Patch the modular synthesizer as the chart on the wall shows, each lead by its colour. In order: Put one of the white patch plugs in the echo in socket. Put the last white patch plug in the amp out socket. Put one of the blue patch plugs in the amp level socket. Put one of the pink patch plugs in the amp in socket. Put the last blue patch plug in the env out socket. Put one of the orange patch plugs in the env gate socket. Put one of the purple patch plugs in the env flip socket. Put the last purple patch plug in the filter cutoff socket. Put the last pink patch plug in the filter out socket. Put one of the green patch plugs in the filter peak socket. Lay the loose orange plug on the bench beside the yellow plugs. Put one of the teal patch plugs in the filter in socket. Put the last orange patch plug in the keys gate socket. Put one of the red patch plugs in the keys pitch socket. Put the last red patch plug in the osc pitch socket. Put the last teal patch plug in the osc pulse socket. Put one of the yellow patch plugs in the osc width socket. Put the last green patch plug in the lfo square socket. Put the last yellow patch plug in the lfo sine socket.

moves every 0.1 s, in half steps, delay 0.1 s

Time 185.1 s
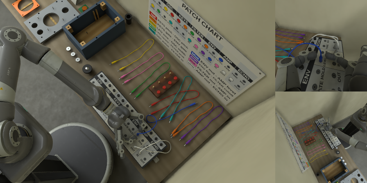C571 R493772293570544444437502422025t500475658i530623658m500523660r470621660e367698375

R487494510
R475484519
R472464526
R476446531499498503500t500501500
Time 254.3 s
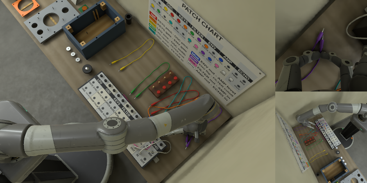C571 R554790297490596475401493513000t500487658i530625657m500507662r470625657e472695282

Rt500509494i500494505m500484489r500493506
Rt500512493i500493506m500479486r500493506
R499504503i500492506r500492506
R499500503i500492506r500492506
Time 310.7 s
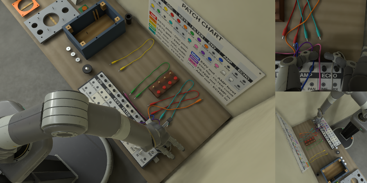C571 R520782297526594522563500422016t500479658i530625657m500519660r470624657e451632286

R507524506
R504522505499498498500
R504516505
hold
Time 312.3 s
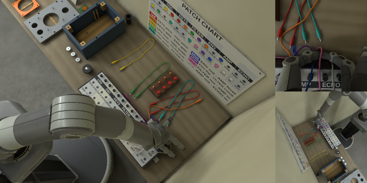C571 R521787299527594521564500423000t500486658i530625657m500508660r470624657e454636285

Rt500505499m500495499
Rt500505499m500495499
Rt500506499
hold
Rt500506498
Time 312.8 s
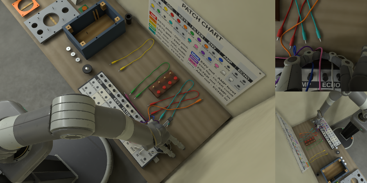C571 R521787299527594521564500423000t500489660i530625657m500508663r470624657e454636285

Rt500503497i500499501m500494496r500499501
Rt500508494i500495504m500486491r500496504
Rt500514490i500493506m500477484r500493506
Rt500519486i500492506m500470476r500493506
Rt500519486i500492506m500470476r500492506
Ri500492506m500470477r500492506
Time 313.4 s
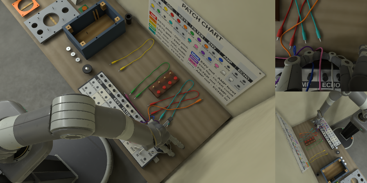C571 R521787299527594521564500423000t500490658i530618662m500506661r470619662e454636285

Ri500492505r500492506
R500498500i500492505r500492505
R505488502i500492505r500492505
R510472504i500492505r500492505
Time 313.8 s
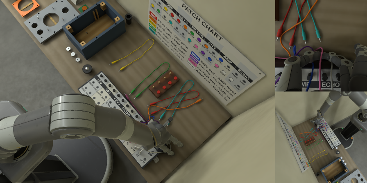C571 R521787299527594521564499423000t500490658i530608669m500506661r470611668e454636286

R518458508i500492505r500492504
R521452509i500493503r500494503
R524454512i500496502r500495502
R529454514501500502500i500497501r500495502
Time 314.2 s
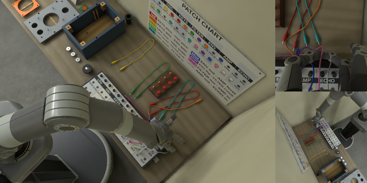C571 R525779300527594522564500423000t500490658i530598675m500506661r470600674e451632291

R535452516507502508500i500498501r500495502
R540450519512502513500
R542452520510502515500
R543452522507502519500i500499500
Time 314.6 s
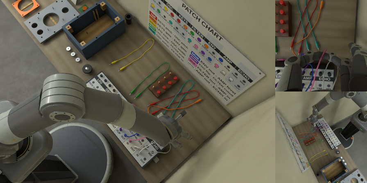C571 R532768304522594526563507423000t500490658i530595676m500506661r470595676e449632296

R544450523500502517500
R546452523494502517500
R546450523489504515500
R546450523484506513500
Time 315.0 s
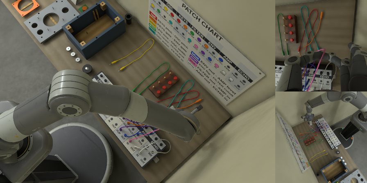C571 R541757308509596526560516421000t500490658i530594676m500506661r470595676e452637301

R546446525480510510500
R544446523478514509500
R546444523474518506500
R546446523473522502500
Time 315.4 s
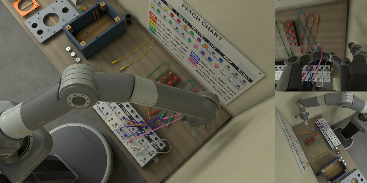C571 R550746312502599512552509415000t500490658i530594676m500506661r470595676e455646309

R536456520476522499500
R527464515481518497500
R514482507490512497500
R505496502
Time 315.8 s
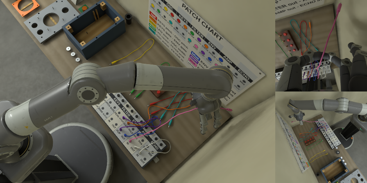C571 R558735316503600494537493407000t500490658i530594676m500506661r470595676e458656314

hold
hold
hold
hold
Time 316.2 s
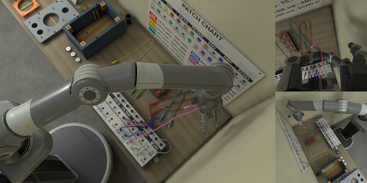C571 R558735317503600492535492407000t500490658i530594676m500506661r470595676e458657314

hold
R501500497
hold
R500500500
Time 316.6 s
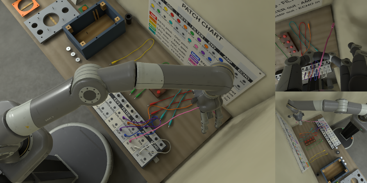C571 R559735316503600492535492407000t500490658i530594676m500506661r470595676e458657314

hold
hold
hold
hold
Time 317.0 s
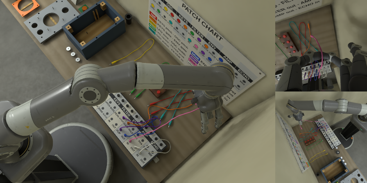C571 R559735316503600492535492407000t500490658i530594676m500506661r470595676e458657314

hold
hold
hold
hold
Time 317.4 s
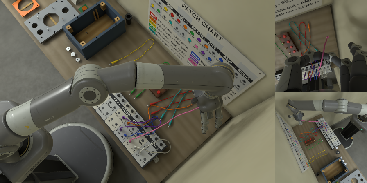C571 R559735316503600492535492407000t500490658i530594676m500506661r470595676e458657314

hold
hold
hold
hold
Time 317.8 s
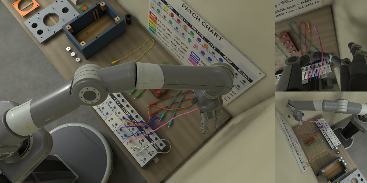C571 R559735316503600492535492407000t500490658i530594676m500506661r470595676e458657314

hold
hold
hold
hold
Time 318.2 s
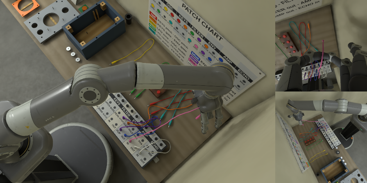C571 R559735316503600492535492407000t500490658i530594676m500506661r470595676e458657314

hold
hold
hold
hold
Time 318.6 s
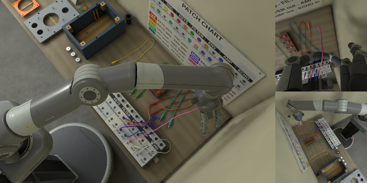C571 R559735316503600492535492407000t500490658i530594676m500506661r470595676e458657314

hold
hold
R501516502
R501534504
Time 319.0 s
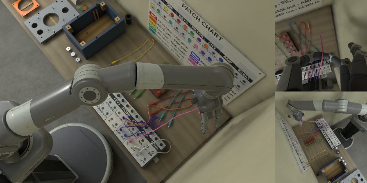C571 R559735316503600492535492407000t500490658i530594676m500506661r470595676e458657314

R505548507
R505554507497500499500
R502556506
R500554506
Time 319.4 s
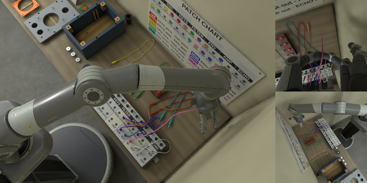C571 R559744317503600492535491407000t500490658i530594676m500506661r470595676e460662315

R496554501
R490556497
R485556495
R479554491
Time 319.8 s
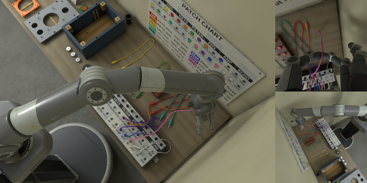C571 R559757318503600491535491407000t500490658i530594676m500506661r470595676e460666316

R473550485
R467544483
R465540482
R464538480500498500500
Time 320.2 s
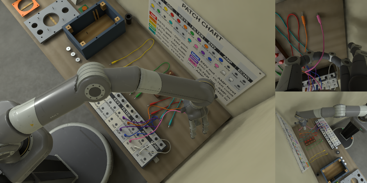C571 R553769315503600491535491407000t500490658i530594676m500506661r470595676e458664319

R463534476
R461532477
R467526481
R475518486
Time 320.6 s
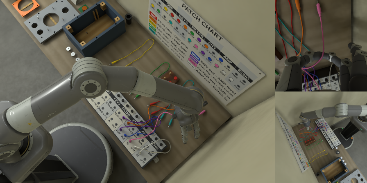C571 R545777310503600492536491407000t500490658i530594676m500506661r470595676e456660321

R486510491
hold
R500500500
hold
